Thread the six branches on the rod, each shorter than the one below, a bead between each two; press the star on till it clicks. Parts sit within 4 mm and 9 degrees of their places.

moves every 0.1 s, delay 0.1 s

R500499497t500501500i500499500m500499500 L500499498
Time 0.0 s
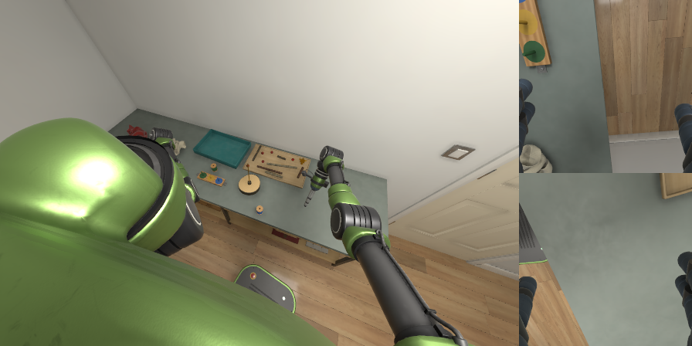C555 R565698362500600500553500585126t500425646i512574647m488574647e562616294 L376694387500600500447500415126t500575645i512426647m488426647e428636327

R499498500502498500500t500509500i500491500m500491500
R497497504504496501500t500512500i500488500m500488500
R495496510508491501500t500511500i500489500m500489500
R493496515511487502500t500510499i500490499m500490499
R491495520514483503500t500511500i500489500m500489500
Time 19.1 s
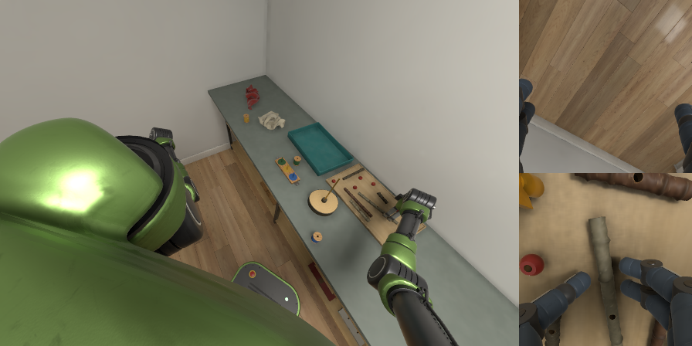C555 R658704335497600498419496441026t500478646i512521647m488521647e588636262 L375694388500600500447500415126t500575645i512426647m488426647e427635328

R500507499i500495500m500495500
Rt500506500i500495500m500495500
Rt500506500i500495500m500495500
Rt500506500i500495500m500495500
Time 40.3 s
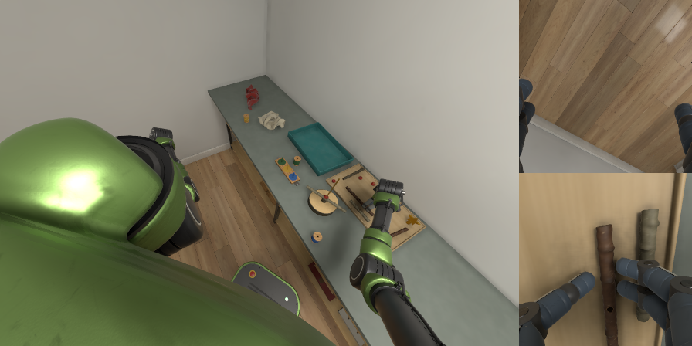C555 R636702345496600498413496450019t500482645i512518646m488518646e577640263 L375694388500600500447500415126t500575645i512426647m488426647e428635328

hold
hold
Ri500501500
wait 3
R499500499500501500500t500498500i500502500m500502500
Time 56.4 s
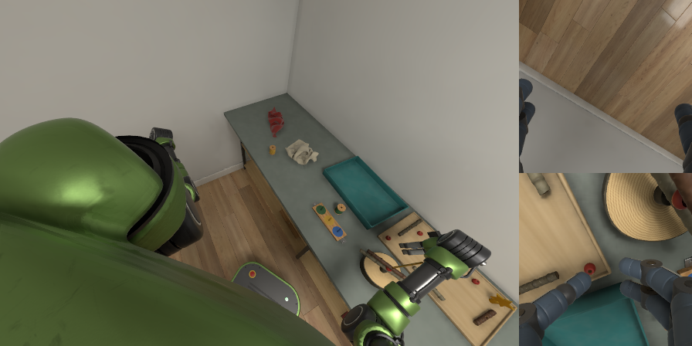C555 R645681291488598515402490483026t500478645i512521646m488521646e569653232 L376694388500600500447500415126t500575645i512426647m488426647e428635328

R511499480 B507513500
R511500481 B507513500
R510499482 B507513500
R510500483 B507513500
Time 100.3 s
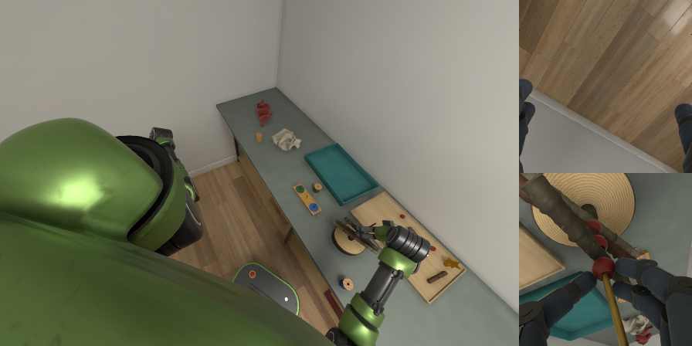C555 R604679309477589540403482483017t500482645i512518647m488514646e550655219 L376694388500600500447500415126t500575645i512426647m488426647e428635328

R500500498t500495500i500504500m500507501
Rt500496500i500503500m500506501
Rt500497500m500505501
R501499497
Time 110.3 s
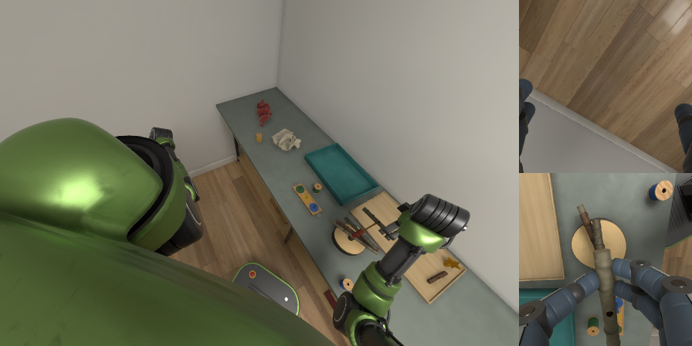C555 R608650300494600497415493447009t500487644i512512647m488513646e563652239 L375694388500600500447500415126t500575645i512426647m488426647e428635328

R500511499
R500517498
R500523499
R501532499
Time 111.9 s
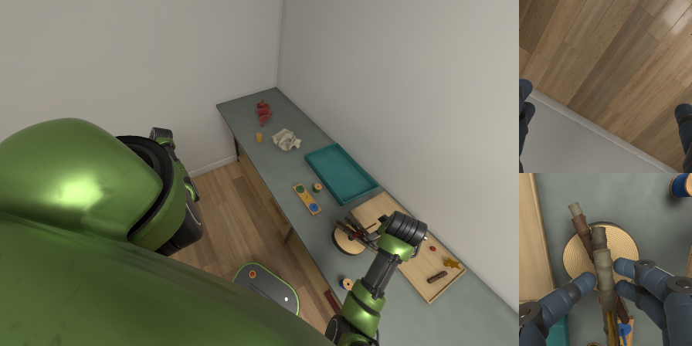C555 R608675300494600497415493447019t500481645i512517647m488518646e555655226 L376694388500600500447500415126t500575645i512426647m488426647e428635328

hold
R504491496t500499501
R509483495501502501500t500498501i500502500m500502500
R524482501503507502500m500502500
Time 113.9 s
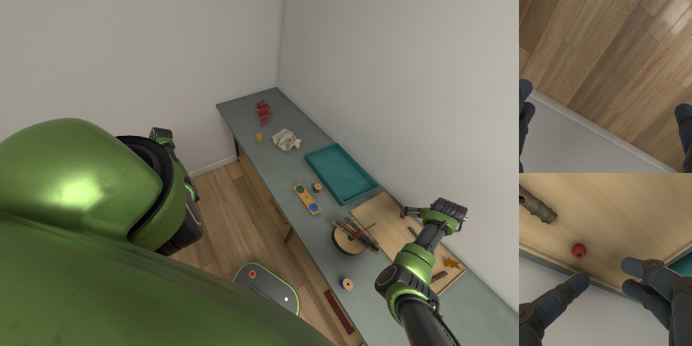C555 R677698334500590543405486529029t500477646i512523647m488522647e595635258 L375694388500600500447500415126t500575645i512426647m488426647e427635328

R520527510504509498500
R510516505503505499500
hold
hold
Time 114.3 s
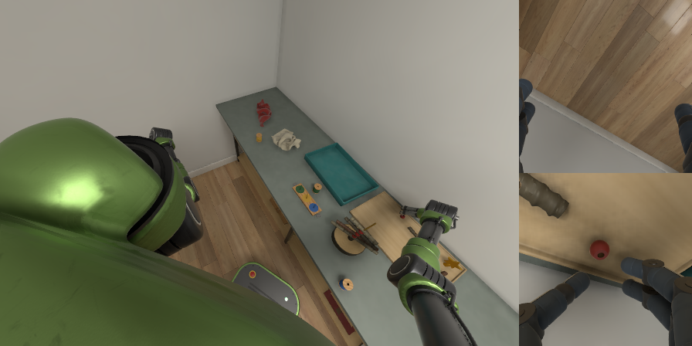C555 R681703336503589546407486534029t500477646i512523647m488522647e599629261 L375694388500600500447500415126t500575645i512426647m488426647e427635328

hold
hold
hold
R499502498500504500500
R499506498500507500500
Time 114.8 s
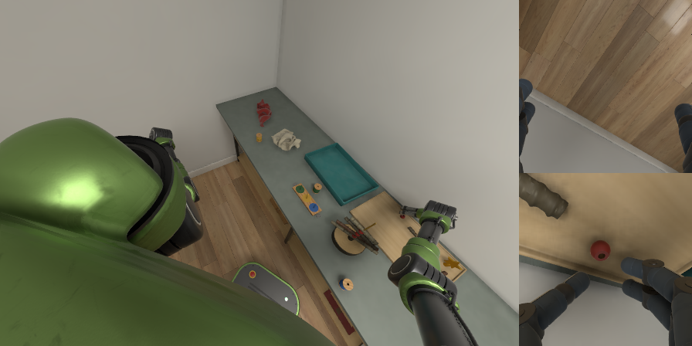C555 R681703336504589546407486535029t500477646i512523647m488522647e599629262 L375694388500600500447500415126t500575645i512426647m488426647e427635328

R499510498500507500500
R499513499
R500514499
R500514499t500505500i500495500m500496500
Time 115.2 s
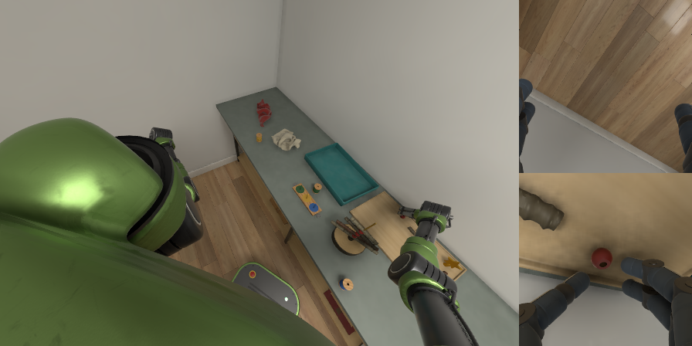C555 R681707336507589545410486541029t500477646i512523647m488522647e600628263 L375694388500600500447500415126t500575645i512426647m488426647e427635328

R500511499t500506500i500494500m500495500
R499508499
Rt500504500i500495500m500495500
Rt500503499i500497499m500498500
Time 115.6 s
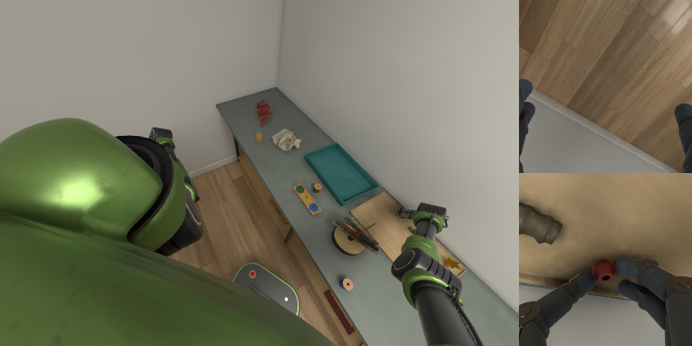C555 R681710336507589545410486541018t500482646i512517647m488518647e601626264 L375694388500600500447500415126t500575645i512426647m488426647e427635328

R499501498t500507497i500494497m500495498
Rt500510496i500492497m500494498
Rt500506498i500494498m500497499
Ri500493498m500498499
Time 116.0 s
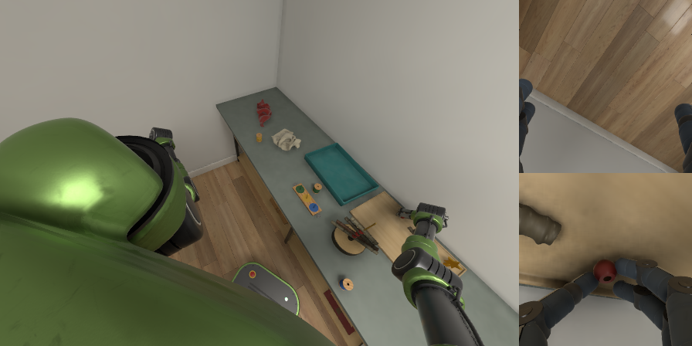C555 R681710336507589545410486541012t500485644i512517646m488512645e601626264 L375694388500600500447500415126t500575645i512426647m488426647e427635328

Rt500506498i500492497
Rt500507497i500491497m500498499
Rt500508497i500490497
Rt500509497i500489497m500497500
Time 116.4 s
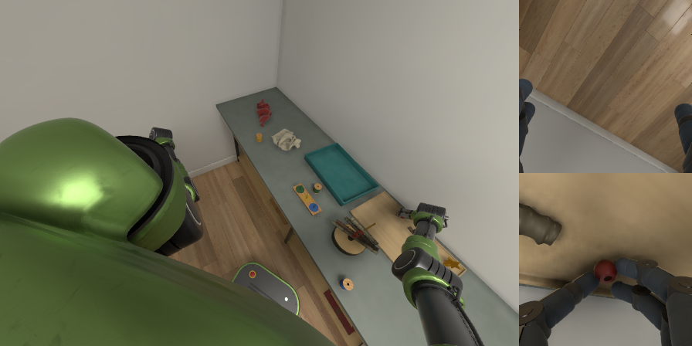C555 R681710336507589545410486541011t500486644i512517646m488511644e601626264 L375694388500600500447500415126t500575645i512426647m488426647e427635328

Rm500498499
Ri500488496
R499499498t500507498i500490497
R499490498t500506498m500501501
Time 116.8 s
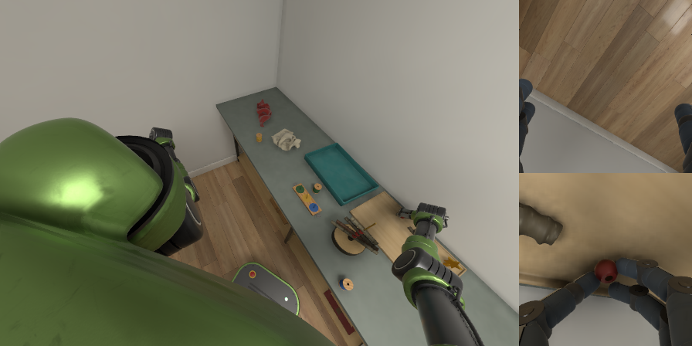C555 R681710336507589545410486541010t500486644i512518647m488509643e601626264 L375694388500600500447500415126t500575645i512426647m488426647e427635328

R498479498
R491463496500498500500t500504499i500490497m500502501
R480453492500495500500t500501500i500494498m500504501
R466448486500492500500t500499500i500495498m500505501
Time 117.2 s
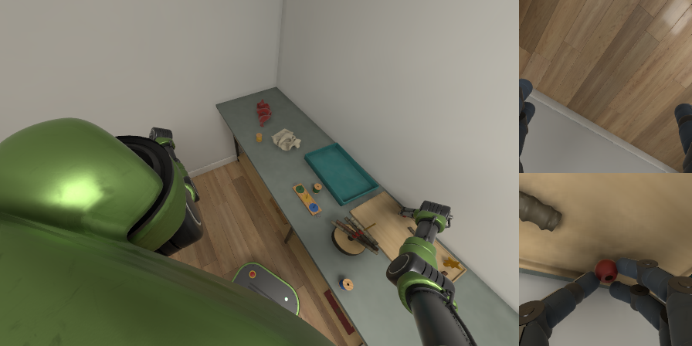C555 R679702335506589545409486540012t500486645i512518647m488511645e596632260 L375694388500600500447500415126t500575645i512426647m488426647e427635328

R455447482500489501500t500501500i500493498
R449447480500488501500m500501501
R446448479501487501500t500506498i500493498m500498500
R445448479501487501500t500508497i500492498m500496499
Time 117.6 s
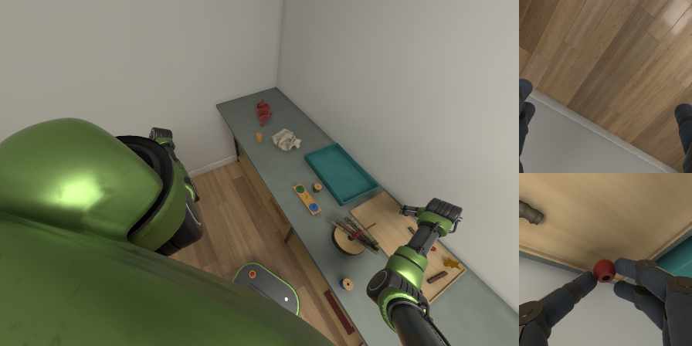C555 R663684329500589546405486528013t500484645i512516647m488513645e585643251 L375694388500600500447500415126t500575645i512426647m488426647e427635328

R445449479500487501500t500509497
R445449479500486501500t500507497i500491497
R445449479500486502500t500505498i500491497
R446449479500486502500t500503499i500492497m500501500
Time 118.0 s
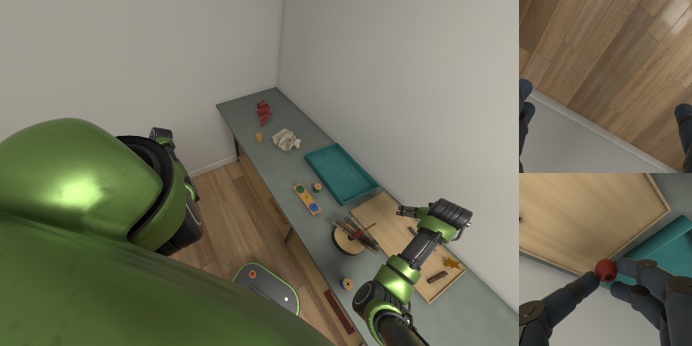C555 R648670324494589545402486516011t500486645i512517647m488511644e576648245 L375694388500600500447500415126t500575645i512426647m488426647e427635328

R446449479500487502500m500502501
R444450479500487501500t500503500
R443453478500486501500t500503499
R439460477500486501500i500493498
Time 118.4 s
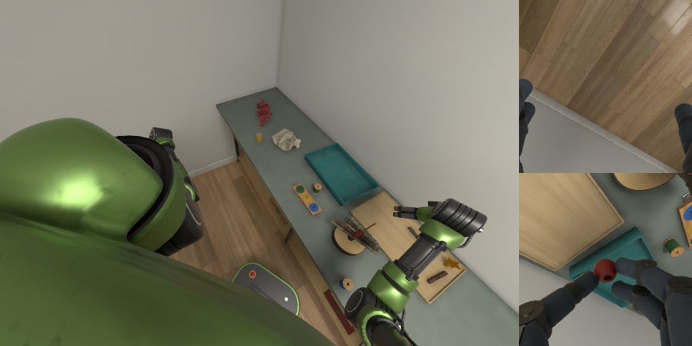C555 R630655318488589544401485503013t500485645i512517647m488512645e571650241 L375694388500600500447500415126t500575645i512426647m488426647e428635328

R437468476499486502500t500503499i500494498
R438479476499487502500m500501500
R444487478499488502500
R457494483500491501500
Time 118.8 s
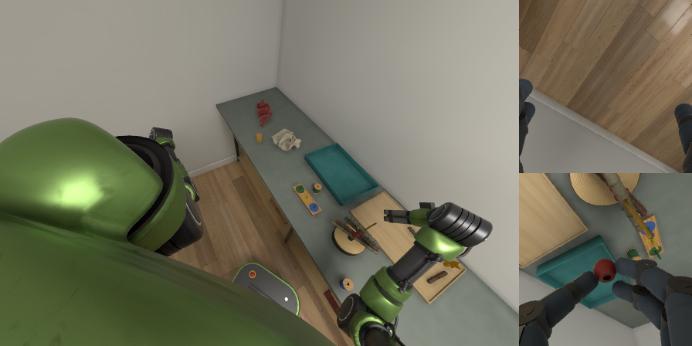C555 R610647311480589541402484488013t500484645i512517647m488513645e565653237 L376694388500600500447500415126t500575645i512426647m488426647e428635328

R470498488500494501500
Rt500502499
R493500496m500501500
hold
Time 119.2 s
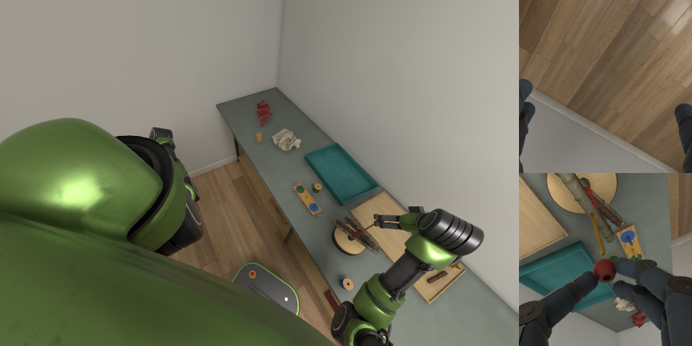C555 R604646309478589540403483484014t500484645i512517647m488513645e562654234 L376694388500600500447500415126t500575645i512426647m488426647e428635328

R499500498i500495498
hold
hold
hold
R500503499501500500500t500504499m500499500
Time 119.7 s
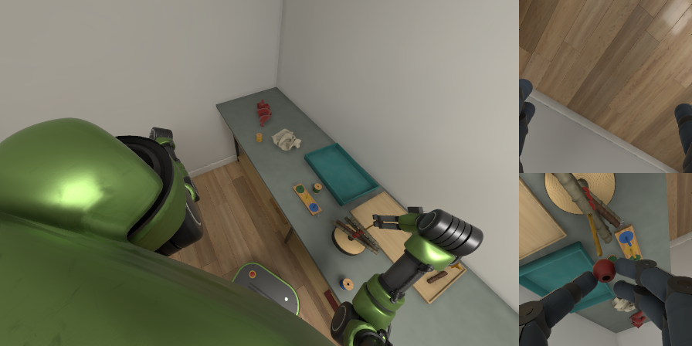C555 R604647309478589540403483484014t500484645i512516647m488514645e561654234 L376694388500600500447500415126t500575645i512426647m488426647e428635328

R500506500
R500508499
R500508499501500500500i500494498
R501509499
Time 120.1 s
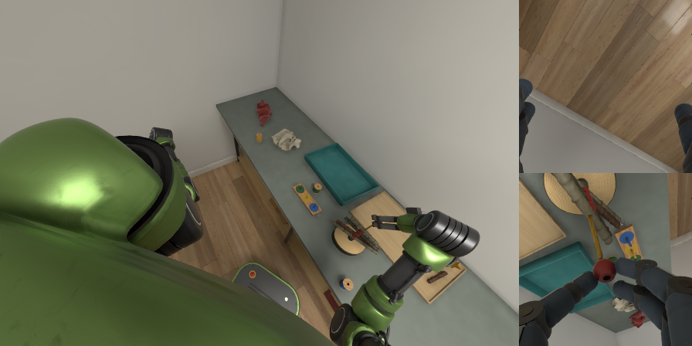C555 R604649309478589541403483484014t500484645i512517647m488513645e560654232 L376694388500600500447500415126t500575645i512426647m488426647e428635328

R501512499
R501519498t500502499m500501500
R500528498
R500538498i500495499
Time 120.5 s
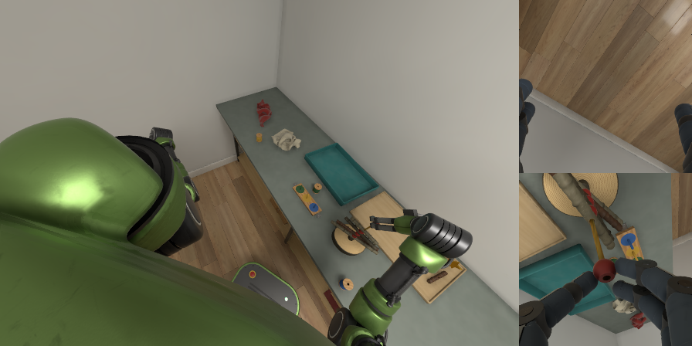C555 R604655309478588541403483484014t500484645i512516647m488514645e558655229 L376694388500600500447500415126t500575645i512426647m488426647e428635328

R500546499t500503499
R500544499t500504499
R500537499t500503499m500499500
R500525498t500501500i500498499m500499500
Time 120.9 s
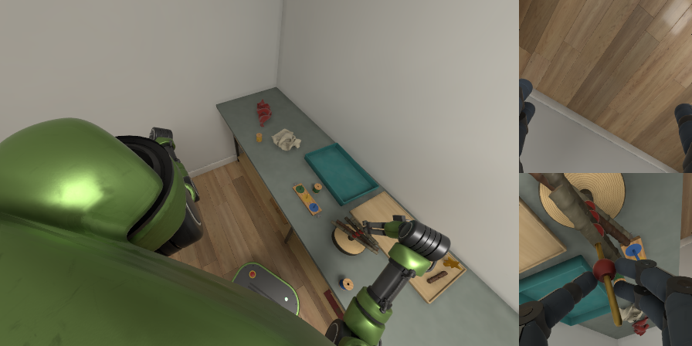C555 R604667309478588541403483484014t500484645i512517647m488514645e553655223 L376694388500600500447500415126t500575645i512426647m488426647e428635328

R500515498t500499500i500501500m500501500
R500508498t500497500i500502500m500503500
Rt500496500i500503500m500505500
Rt500495500i500504500m500505500
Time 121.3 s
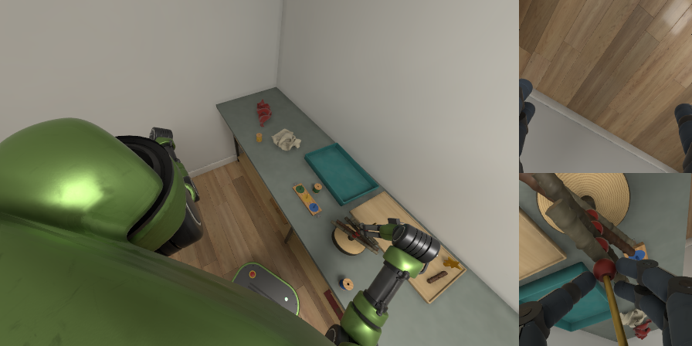C555 R604671309478588541403483484019t500482645i512519647m488516645e552655221 L376694388500600500447500415126t500575645i512426647m488426647e428635328

Rt500495500i500504500m500505501
Rm500504501
Rm500503501
R501498498t500499500m500502500
R502494490m500502500
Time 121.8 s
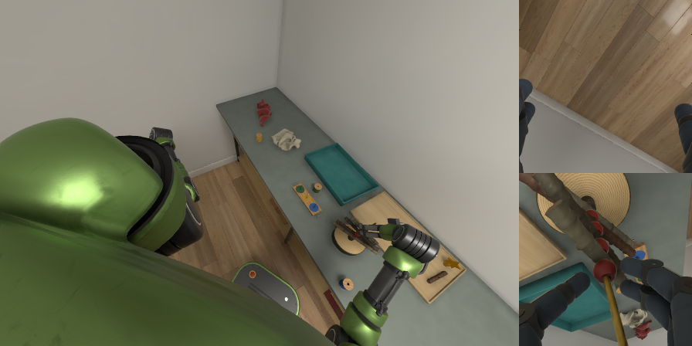C555 R604671309478588541403483484028t500477645i512522647m488521646e552655221 L376694388500600500447500415126t500575645i512426647m488426647e428635328

R504489480
R509485468500502499500
R516484460499505499500i500498499
R527491459497510499500t500504499i500496499m500497500
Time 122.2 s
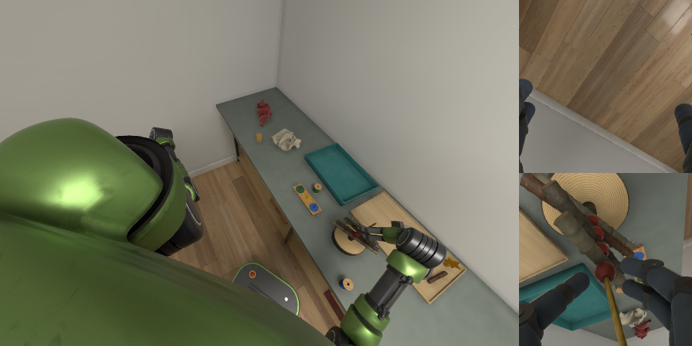C555 R606667301479589542402484485029t500476645i512522647m488523646e550655219 L376694388500600500447500415126t500575645i512426647m488426647e428635328

R538499462494516498500t500501500i500499499m500498500
R547508469492521498500t500503499i500498499
R551514475491524498500t500499500i500501500
R552518479491525498500
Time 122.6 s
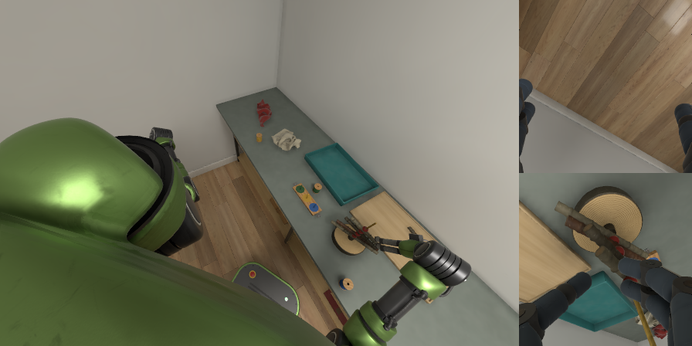C555 R619668292488591539401485505024t500479645i512520646m488521646e551655220 L376694388500600500447500415126t500575645i512426647m488426647e428635328

R552520481491525499500t500499501
R552520481491525499500
R552520482491525500500
R553521482491526500500
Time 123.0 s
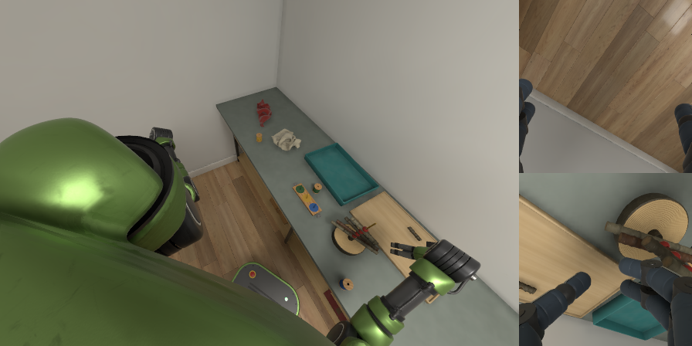C555 R633674287497594533405487529026t500478646i512521646m488521646e558655225 L376694388500600500447500415126t500575645i512426647m488426647e428635328

R553522482491526501500
R553522482491526501500
R553522482491525502500
R552522482491525503500
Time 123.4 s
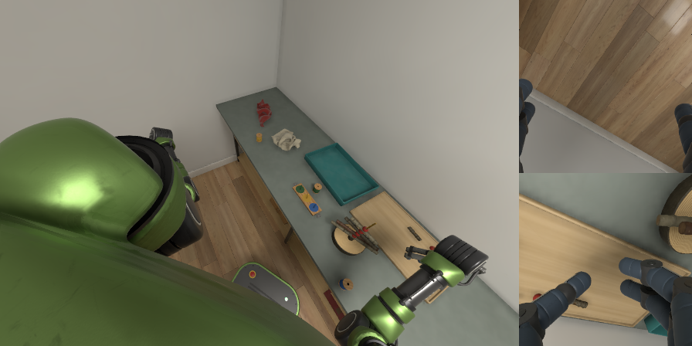C555 R649681281503597524417490555026t500478646i512521646m488521646e568653231 L375694388500600500447500415126t500575645i512426647m488426647e428635328

R553524482491525503500
R552527482492525504500
R552530482492525504500
R552532482493525505500
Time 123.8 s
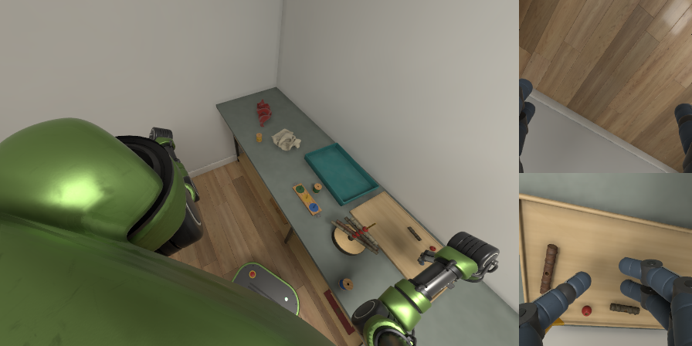C555 R665688276504599514435492575026t500478646i512521646m488521646e581648238 L375694388500600500447500415126t500575645i512426647m488426647e427635328

R551534482493525505500
R546532484494523505500
R538529486495519504500
R527522489497514503500
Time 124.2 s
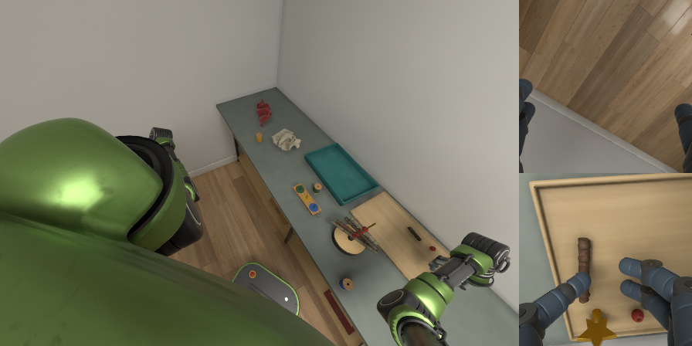C555 R682700271500600505459495591026t500478646i512521646m488521646e598639244 L375694388500600500447500415126t500575645i512426647m488426647e427635328

R517515492498509502500
hold
hold
hold
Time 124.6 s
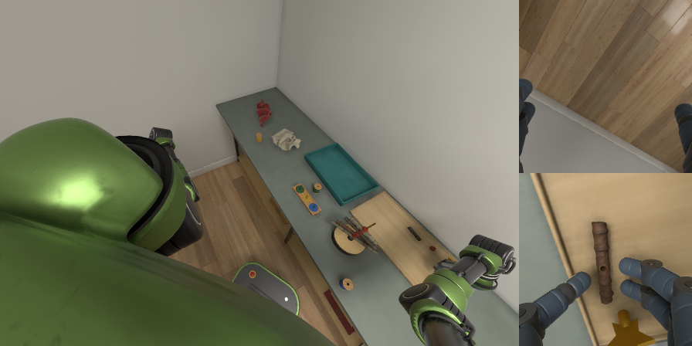C555 R686704269499600503466496594026t500478646i512521646m488521646e604634246 L375694388500600500447500415126t500575645i512426647m488426647e427635328

hold
R500500499
hold
R500501499
R500505499
R499510499500499500500
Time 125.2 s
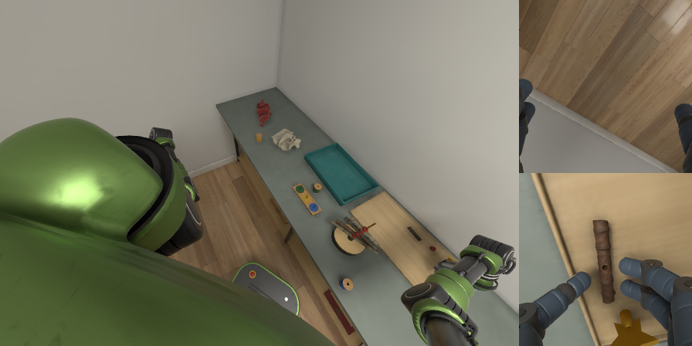C555 R686704269499600503466496594026t500478646i512521646m488521646e604633246 L375694388500600500447500415126t500575645i512426647m488426647e427635328

R499512500
R499513500
R500513499
R500512499t500505500i500497501m500497501
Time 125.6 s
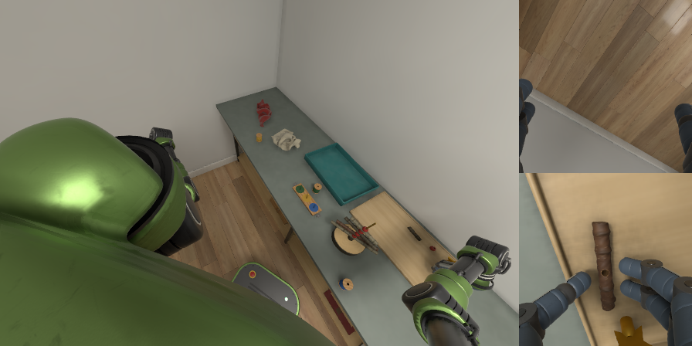C555 R686708269499600503465497594026t500478646i512521646m488521646e605633246 L375694388500600500447500415126t500575645i512426647m488426647e427635328

R500510499i500496501m500496501
R500507499t500506500i500495500m500495500
R500504499t500506500i500494500m500494500
Rt500505500i500494500m500494500
